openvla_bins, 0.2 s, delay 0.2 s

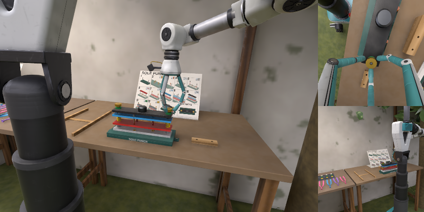R 41 12 680, -4 96 29, 46 -24 85, 36, tips 0 -24 199, 21 13 200, -21 12 199. Base. Camera 351, 4 -96 -29

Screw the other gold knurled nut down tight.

128 128 128 129 112 123 35 128 130 128 127 128 128 128 128 128 128 128 128
